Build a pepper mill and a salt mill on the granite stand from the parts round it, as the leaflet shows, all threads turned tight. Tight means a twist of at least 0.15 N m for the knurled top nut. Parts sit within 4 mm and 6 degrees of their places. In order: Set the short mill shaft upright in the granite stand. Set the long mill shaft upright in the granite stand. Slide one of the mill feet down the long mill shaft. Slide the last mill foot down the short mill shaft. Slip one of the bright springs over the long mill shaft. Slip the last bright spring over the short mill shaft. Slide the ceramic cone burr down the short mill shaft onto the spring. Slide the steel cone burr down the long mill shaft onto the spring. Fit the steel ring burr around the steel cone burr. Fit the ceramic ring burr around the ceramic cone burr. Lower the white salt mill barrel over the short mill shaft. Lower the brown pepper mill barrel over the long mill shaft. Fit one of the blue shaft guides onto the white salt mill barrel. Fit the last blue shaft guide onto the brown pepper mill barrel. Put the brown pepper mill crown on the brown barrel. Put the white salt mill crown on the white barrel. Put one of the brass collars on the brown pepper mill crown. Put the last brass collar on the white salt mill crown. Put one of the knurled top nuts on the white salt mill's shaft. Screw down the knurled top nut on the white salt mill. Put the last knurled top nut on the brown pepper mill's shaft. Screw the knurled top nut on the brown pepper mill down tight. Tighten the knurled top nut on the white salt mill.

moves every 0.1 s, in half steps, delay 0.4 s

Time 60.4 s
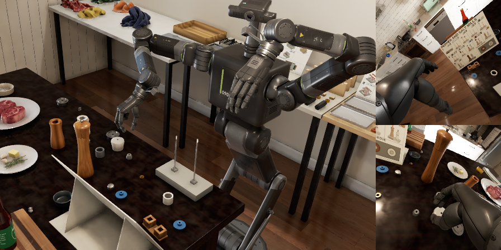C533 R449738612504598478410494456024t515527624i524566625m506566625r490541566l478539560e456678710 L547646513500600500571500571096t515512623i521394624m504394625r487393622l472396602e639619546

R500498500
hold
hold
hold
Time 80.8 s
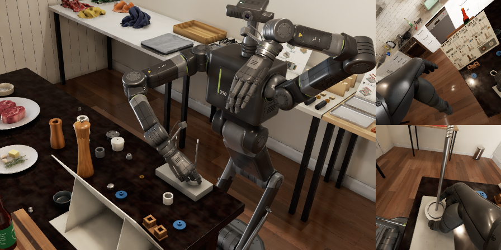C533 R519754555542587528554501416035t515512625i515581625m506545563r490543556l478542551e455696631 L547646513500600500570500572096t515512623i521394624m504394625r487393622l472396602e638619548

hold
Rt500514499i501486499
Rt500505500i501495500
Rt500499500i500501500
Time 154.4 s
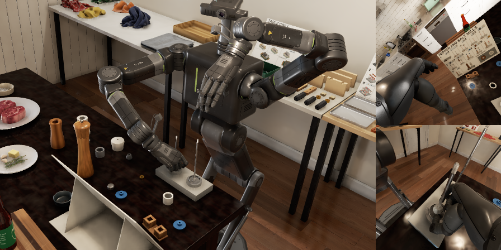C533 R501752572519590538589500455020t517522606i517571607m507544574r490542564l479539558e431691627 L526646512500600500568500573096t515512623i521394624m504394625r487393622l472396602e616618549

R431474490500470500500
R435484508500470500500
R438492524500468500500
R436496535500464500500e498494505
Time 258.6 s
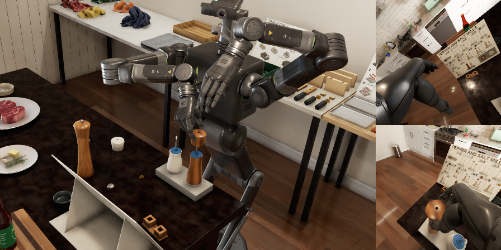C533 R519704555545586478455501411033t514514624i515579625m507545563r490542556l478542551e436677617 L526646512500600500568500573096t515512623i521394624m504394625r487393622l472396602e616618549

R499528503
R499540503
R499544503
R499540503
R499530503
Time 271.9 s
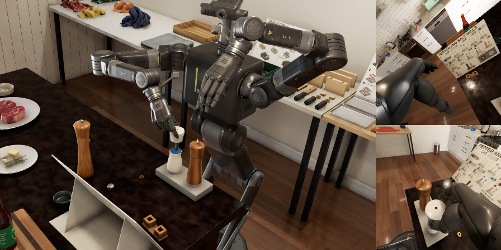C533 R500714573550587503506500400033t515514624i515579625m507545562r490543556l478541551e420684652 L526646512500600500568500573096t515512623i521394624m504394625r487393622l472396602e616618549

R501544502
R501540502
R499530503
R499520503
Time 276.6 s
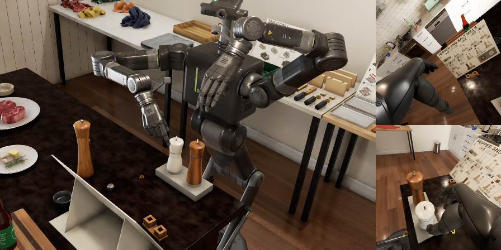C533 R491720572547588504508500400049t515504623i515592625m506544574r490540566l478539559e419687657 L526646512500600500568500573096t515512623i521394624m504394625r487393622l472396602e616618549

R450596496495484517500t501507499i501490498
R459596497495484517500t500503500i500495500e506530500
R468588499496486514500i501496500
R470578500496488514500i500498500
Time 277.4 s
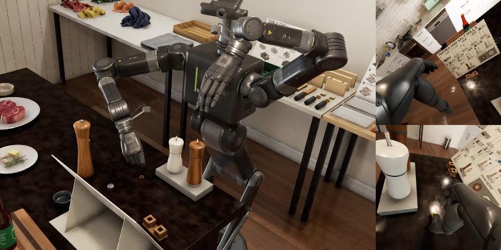C533 R469752570529595509528500404018t517523607i517569608m506544574r490540566l478539559e421697662 L525646512500600500568500573096t515512623i521394624m504394625r487393622l472396602e616618549

R499512503m500500501r500500501
Rt500500501
hold
hold
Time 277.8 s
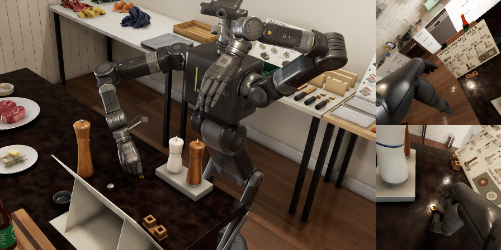C533 R466763570525596509531500405014t517526606i518566606m506544573r490540565l478539559e422702661 L525646512500600500568500573096t515512623i521394624m504394625r487393622l472396602e616618549

R506502498
R511510494
R516520492499500503500
R516526490
R511526494
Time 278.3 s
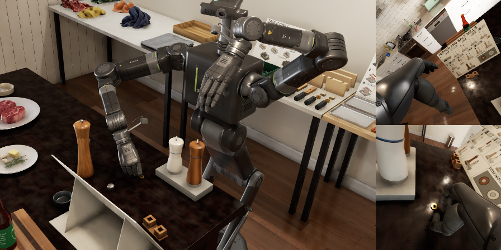C533 R466764570525596509531500405015t517526607i517568608m506544574r490540566l478539560e422703661 L525646512500600500568500573096t515512623i521394624m504394625r487393622l472396602e616618549

R504520499
R501510502
hold
R501502502
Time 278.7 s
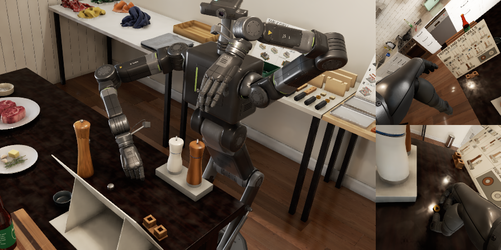C533 R469768568524597508531500405015t517526607i517569608m506544574r490540566l478539560e424706658 L525646512500600500568500573096t515512623i521394624m504394625r487393622l472396602e616618549

Ri500499500
Rt499499500
hold
R501498502
Rt500504501i500495501
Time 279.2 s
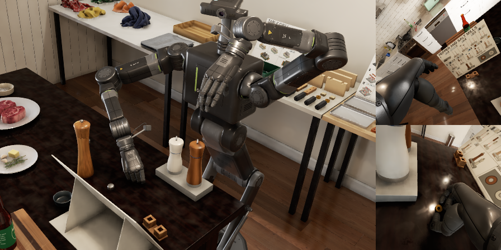C533 R469770568524597508531500405015t517526606i517568607m506544574r490540566l478539560e424707658 L526646512500600500568500573096t515512623i521394624m504394625r487393622l472396602e616618549

hold
Ri501495500
Rt500503500i501494500
Ri501494500
Rt500503500i500495500
Rt500500499i500499499l501500499
Rt500502498i500497497m500500498r500500498l501500498
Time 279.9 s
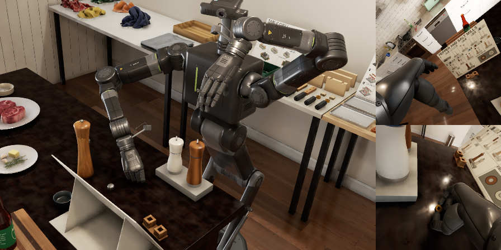C533 R469770568524597508531500405009t517529607i518562608m506544574r490540566l478539560e424706658 L525646512500600500568500573096t515512623i521394624m504394625r487393622l472396602e616618549

Rt501504498i501496497m500500497r500500497l501500497
Rm500500497r500500497
R501492502t500503499m500500497r500500497l500500497
R501484502t499501499i500496499m500500497r500500497
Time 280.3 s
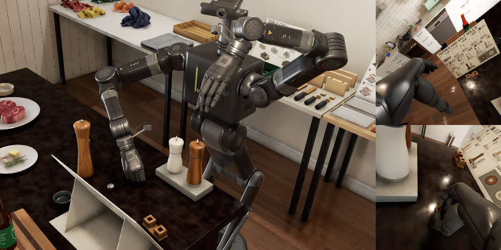C533 R469770568524597508531500405006t517530607i518559608m507544574r490540566l479539560e424707658 L526646512500600500568500573096t515512623i521394624m504394625r487393622l472396602e616618549

R504470499m500500497l500500498e493482498
R509454497500502500500r500501498l500501499e490474497
R518432496500506500500e490468495
R526414495500508500500e491464493
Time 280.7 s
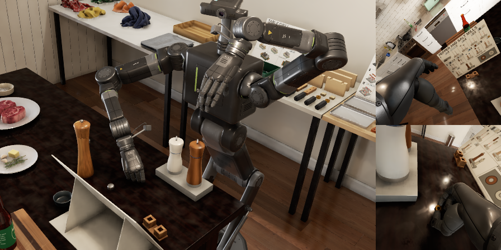C533 R469770568524597508531500405005t518532606i518559608m507544571r490540563l479539557e424706658 L525646512500600500568500573096t515512623i521394624m504394625r487393622l472396602e616618549

R532400493500508500500e490456489
R535392492500510500500
R537390491500510500500i501496498m500500499r499501500
R539390491500512500500t500502499i501495498r499501499l500500499
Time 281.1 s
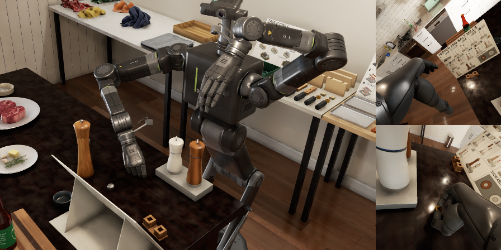C533 R471761567524597508529500404005t517531606i518559608m507544568r490541560l479540555e422702658 L525646512500600500568500573096t515512623i521394624m504394625r487393622l472396602e616618549

R545394489500512500500i501495497m500501498r500501498l500500498
R554400485500510500500t501503498i501494497m500501497l500501498
R566406481499508498500r500501498l500501498e511444441
R574412481501508497500t500503498m500500498r500501498
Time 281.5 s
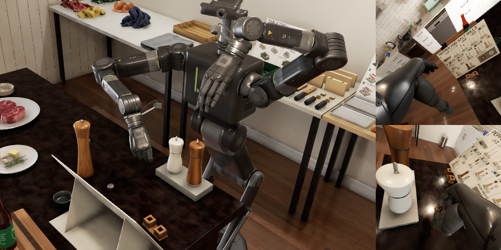C533 R478740565524597505523500403005t517531606i518559608m507544568r490541560l479541555e421693654 L525646512500600500568500573096t515512623i521394624m504394625r487393622l472396602e616618549

R581424478502510499500t499502498i501495497
R587442476500510500500t499501499
R587460476498510501500i501496498m500500501r500500501
R578482479500508500500t500500499m500500502r500499502l501499502
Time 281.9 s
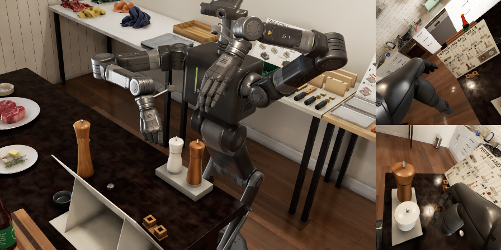C533 R488720562525597503515500401005t518532607i518559608m507545564r490542558l478541552e422683645 L525646512500600500568500573096t515512623i521394624m504394625r487393622l472396602e616618549

R557498487500506500500m500499503
R533508493r500499502l501499502
R513508500m500500502
R503504501
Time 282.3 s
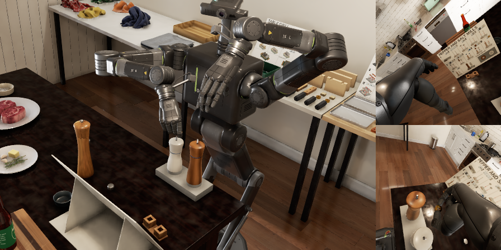C533 R506708557525597502508500400005t518532607i518559608m507545564r490543557l478542552e429673628 L526646512500600500568500573096t515512623i521394624m504394625r487393622l472396602e616618549

hold
hold
hold
R507498502
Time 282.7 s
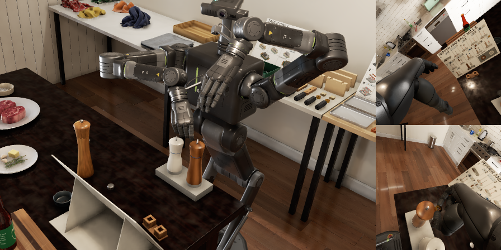C533 R514709554525597502506500400005t518531606i519559608m507544567r490541560l479540554e434673621 L526646512500600500568500573096t515512623i521394624m504394625r487393622l472396602e616618549

R514500504
R526502502
R530504502
R522510501
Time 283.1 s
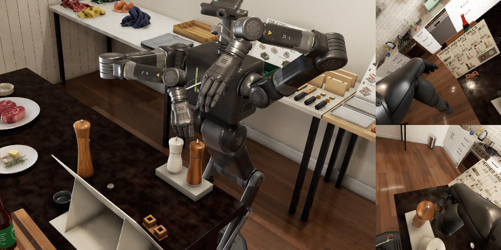C533 R514709554525597502506500400005t518531606i519559608m507544567r490541560l479540554e434673621 L526646512500600500568500573096t515512623i521394624m504394625r487393622l472396602e616618549

R510514503
R501516504
R499512503
hold
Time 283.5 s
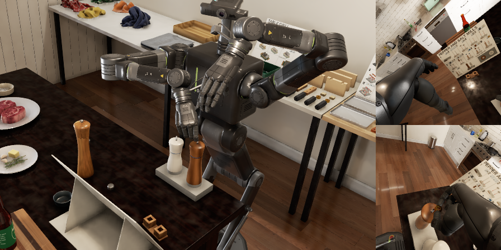C533 R519709554525597502506500400005t518531606i519559608m507544567r490541560l479540554e436673618 L526646512500600500568500573096t515512623i521394624m504394625r487393622l472396602e616618549

hold
hold
R499506503
R499514503e498502501
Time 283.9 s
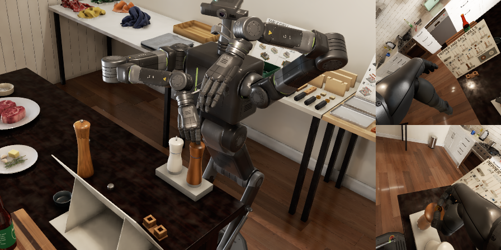C533 R520713554525597502506500400005t518531606i519559608m507544567r490541560l479540554e437675617 L525646512500600500568500573096t515512623i521394624m504394625r487393622l472396602e616618549

R499518503
R499514503
R499508504
R499502503
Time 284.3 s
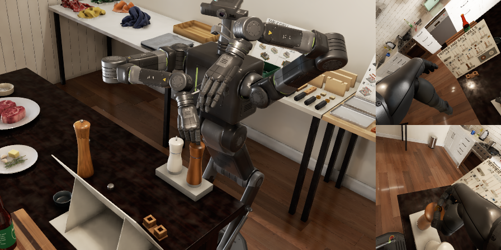C533 R520714554525597502506500400005t518531606i519559608m507544567r490541560l479540554e437675617 L526646512500600500568500573096t515512623i521394624m504394625r487393622l472396602e616618549

hold
hold
Rr500500501l500500501
Ri500498499
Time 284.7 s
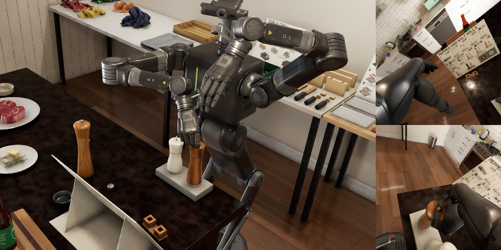C533 R520716554525597501506500400005t518531606i519559608m507544567r490541560l479540554e437676617 L526646512500600500568500573096t515512623i521394624m504394625r487393622l472396602e616618549

Rt500501500i500499500r500500499l500500499
Rt500499500i500501500r500500499l500500499
Rt500498500i500502500
Rt500496501i500503500
Rt500496501i500503500
Rt499493501i499509500m500500503r500500502l500500502
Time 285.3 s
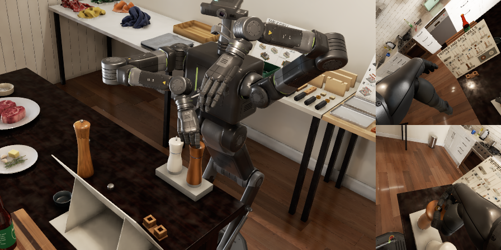C533 R520716554525597501506500400005t518531606i518559608m507544567r490541560l479540554e437676617 L526646512500600500568500573096t515512623i521394624m504394625r487393622l472396602e616618549

Rt499493501i499509500m500499504r500500503l500500503
Rt498494500i498508500m500499505r499500504l500500503
Ri499503500
R499496503i500498500m500500502r500500502l500500502
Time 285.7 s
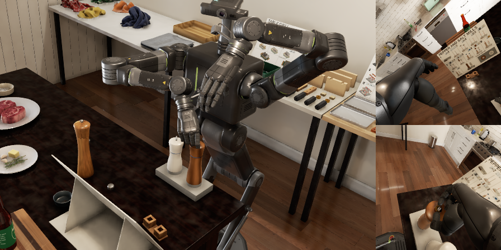C533 R520716554525597502506500400012t518527606i518564608m507544568r490541560l478540554e437676617 L526646512500600500568500573096t515512623i521394624m504394625r487393622l472396602e616618549

R495486504r500500502
R485478501500502500500t500503501i500497500m500500501r500499502l501499502
R473474501500506500500t501504500i500498500
R455486499499514498500t501505500
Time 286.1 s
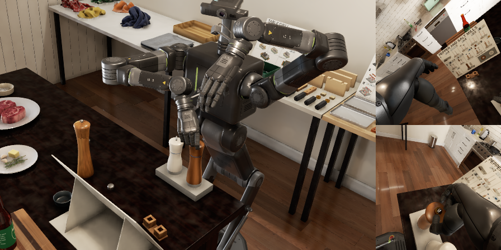C533 R520716554525597502506500400020t516521606i517570608m507543573r490541564l478540558e437676617 L526646512500600500568500573096t515512623i521394624m504394625r487393622l472396602e616618549

R440508498497524499500t500500499
R428528495500534500500t500502499i500496499m500500499r500500499l500500499
R417540493500538500500t500501500i500499500m499500500r500500501l501500500
R408544492500540500500i500498499r500500499l500500499
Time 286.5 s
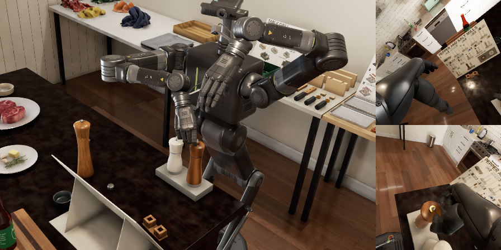C533 R516713554525597501503500400016t517524607i517567608m507543574r490540566l479539559e436674618 L526646512500600500568500573096t515512623i521394624m504394625r487393622l472396602e616618549

R404546491500542500500i500502500r500500501l500500501e478522540
R406544492500542500500t501501500
R411542493500540500500
R418540495500540500500
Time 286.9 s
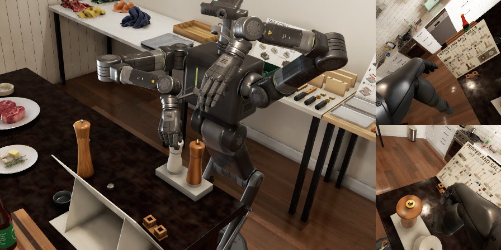C533 R499720551525597494476500403013t517526606i517565607m506543574r490540566l479539559e429679628 L526646512500600500568500573096t515512623i521394624m504394625r487393622l472396602e616618549

R423536493499542503500
R426536494499542503500
R419540492500542500500e496518512
R417540493500540500500
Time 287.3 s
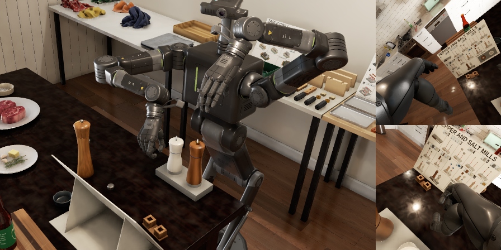C533 R482728549523596488453501412013t518527606i518567607m506543574r490540566l478539560e427682633 L526646512500600500568500573096t515512623i521394624m504394625r487393622l472396602e616618549

R420536494500540500500
R426534494500540500500
R426534494500542500500
R423538493499540503500
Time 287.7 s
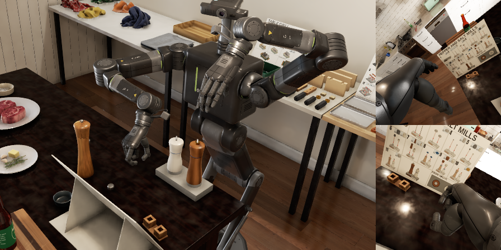C533 R464737547518597481427500432013t518527606i518567607m506543574r490540566l478539560e425688637 L526646512500600500568500573096t515512623i521394624m504394625r487393622l472396602e616618549

R415542492499540503500e506516494
R408546490500540500500
R406544490500540500500
R410542491500540500500
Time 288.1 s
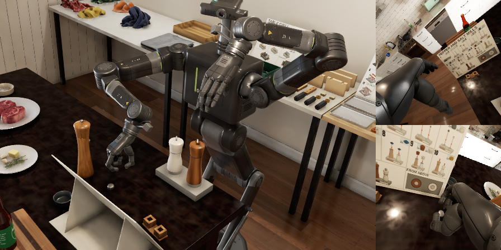C533 R450744545513597477412501452013t518527606i518567607m506543574r490540566l478539560e426691637 L525646512500600500568500573096t515512623i521394624m504394625r487393622l472396602e616618549

R417538493499538503500
R432534494498534501500
R452532496498526501500
R470526498500516500500e511508483
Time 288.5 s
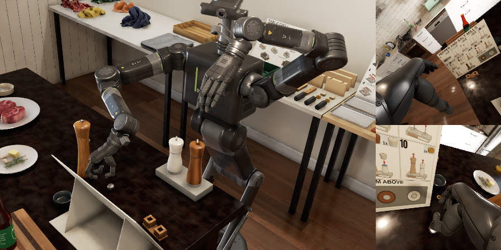C533 R432753543506597475402501478013t518527606i518567607m506543574r490540566l478539560e427695635 L525646512500600500568500573096t515512623i521394624m504394625r487393622l472396602e616618549

R485524501
R494516502
hold
hold
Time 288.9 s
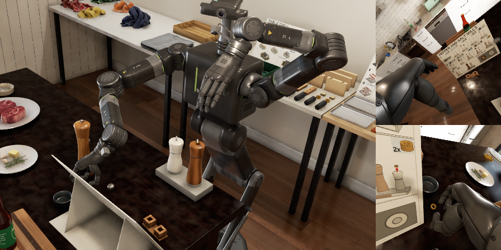C533 R418761541501597474400501501013t518527606i518567607m506543574r490540566l478539560e431700631 L525646512500600500568500573096t515512623i521394624m504394625r487393622l472396602e616618549

hold
hold
R497504499499498503500
R492510496499496503500
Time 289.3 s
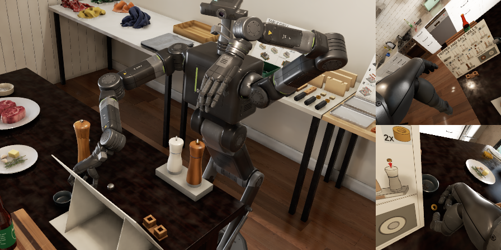C533 R417764541500597474400501501013t518527606i518567607m506543574r490540566l478539560e431701630 L525646512500600500568500573096t515512623i521394624m504394625r487393622l472396602e616618549

R491522493
R491526493500496500500
R494526496
R496518501
R499510503
hold
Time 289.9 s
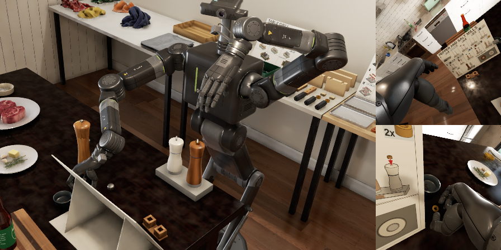C533 R416767539500597474400500499013t518527606i518567607m506543574r490540566l478539560e433703629 L525646512500600500568500573096t515512623i521394624m504394625r487393622l472396602e616618549

hold
Rt499499501
hold
R499500503
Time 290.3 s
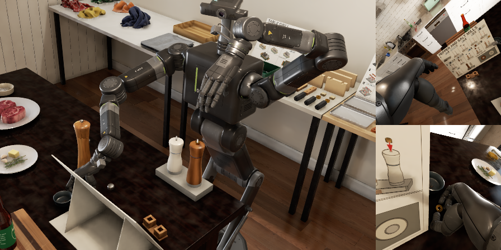C533 R415770539500597474400500498013t518527606i518567607m506543574r490540566l478539560e434704629 L526646512500600500568500573096t515512623i521394624m504394625r487393622l472396602e616618549

hold
R501498504t500504501i500496501
hold
Rt500504500i500495500
Rt500503500i501494500
hold
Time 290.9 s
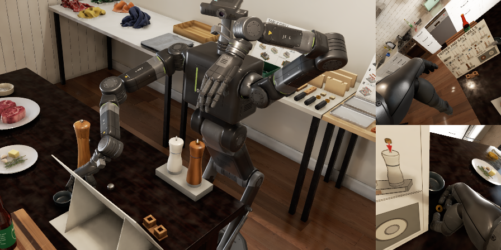C533 R415770539500597474400500498013t517527606i518567607m506543574r490540566l478539560e434704629 L526646512500600500568500573096t515512623i521394624m504394625r487393622l472396602e616618549

Rt500502500i501494500
R499500503t500499499i500498498r500500499l500500499
Rt500502498i500497497m501500498r500500497l501500497
R501496502m501500497
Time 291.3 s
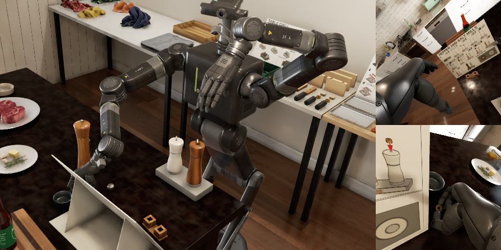C533 R416770539500597474400500498005t518531607i518561609m506543574r490540566l478539560e433704629 L526646512500600500568500573096t515512623i521394624m504394625r487393622l472396602e616618549

R501486502i500498499m500500497r500500497l501500497
R501474502t500501500m500500497r500500497l500500498
R501466504m500500497l500501498
R509464507500494500500m500501498r500501498e487478511
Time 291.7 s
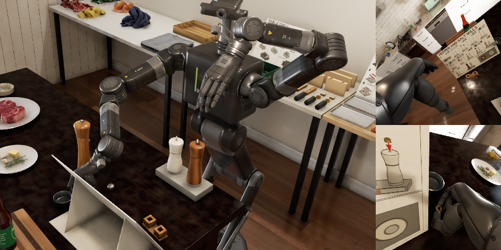C533 R415770539500597474400500498004t518532606i518560607m507543572r490540564l479539558e433704629 L525646512500600500568500573096t515512623i521394624m504394625r487393622l472396602e616618549

R524464513500486500500e481476519
R541464520500476500500
R556462527500466500500
R566458530500462500500
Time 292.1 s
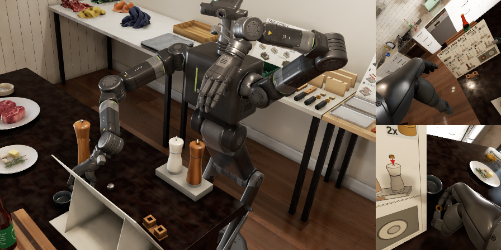C533 R416765539500597474400500497005t518532606i518560608m506543568r490540561l479540555e432702630 L525646512500600500568500573096t515512623i521394624m504394625r487393622l472396602e616618549

R571454533500460500500t500502499i501496499m500500499
R573454534500460500500r500501499l500500499e478470540
R575454533499460498500t500503498i501495498m500500498r500501498l500501498
R570456531501460497500m500500497r500501498
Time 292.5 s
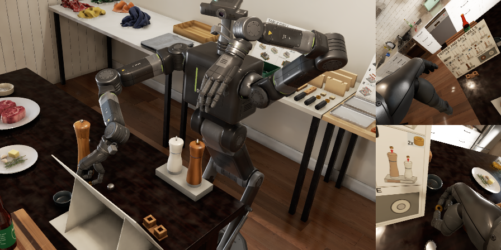C533 R427757544505597475403499476005t518532606i518560608m506544568r490541561l479540555e427698637 L525646512500600500568500573096t515512623i521394624m504394625r487393622l472396602e616618549

R565460528502460499500r500501497l500501498
R560462526500460500500m500501498
R560464526499460498500t500501499i501496498
R560462528500460500500t500502499e492474520
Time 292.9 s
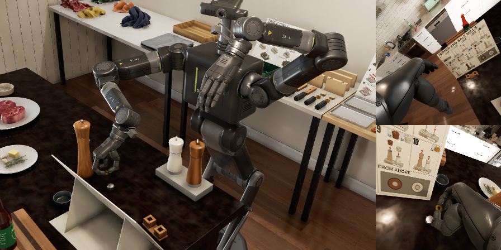C533 R442748550512597477413499450004t518532606i518560608m506544566r490542559l478541553e423692645 L525646512500600500568500573096t515512623i521394624m504394625r487393622l472396602e616618549

R562460527500460500500m500500501r500500501e491468518
R562462527502460499500t500500499i500497498m500499502r500499502l501499501e493472515
R560462526502460499500t500501499m500499503l501499502
R562462525502462499500i500497499r500499502
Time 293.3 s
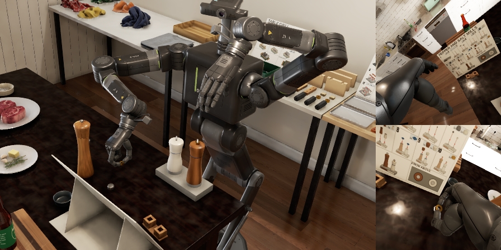C533 R454741555518597481430499428005t518532606i519560608m506545564r490542557l478541552e421688650 L525646512500600500568500573096t515512623i521394624m504394625r487393622l472396602e616618549

R564460526499462498500
R567458529499460498500
R573456532499460498500
R574454531500460500500e501466491
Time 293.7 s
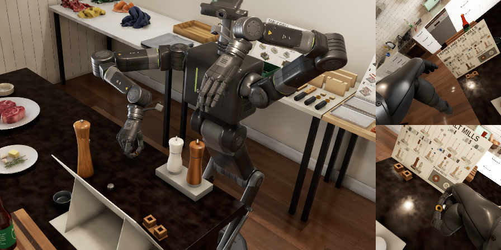C533 R467733561522597488453499412005t518532606i518560608m506544567r490541559l479540554e420683652 L525646512500600500568500573096t515512623i521394624m504394625r487393622l472396602e616618549

R574456531502460499500
R567458529502462499500
R560464526502464499500
R545476518500472500500
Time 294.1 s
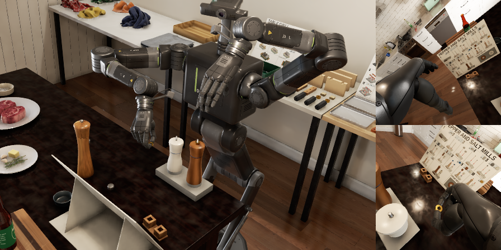C533 R481725567525597494478499402005t518532606i518560608m506544567r490541560l479540554e420678652 L525646513500600500568500573096t515512623i521394624m504394625r487393622l472396602e616618549

R527492512499484498500
R513502506499494498500
hold
hold
